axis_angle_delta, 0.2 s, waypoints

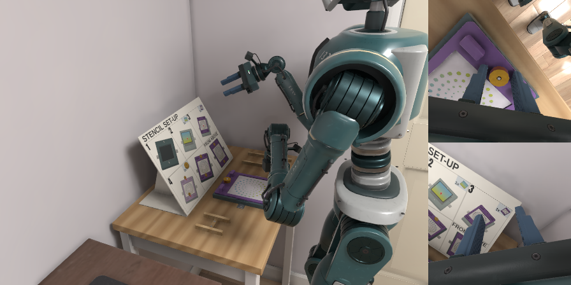R 503 -249 321, 87 27 -41, 47 -71 52, 46. L 251 -65 37, 1 1 -100, -60 80 0, 36. Base. Camera 45 861 674, 38 -81 -44, -91 -40 -4

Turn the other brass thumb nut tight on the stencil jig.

right position: 0.0 0.0 0.0
left position: 0.0 0.0 0.0; rotation: 0.08 0.12 -0.99 0.3; gripper: 0.1
base: 0.0 0.0 0.0
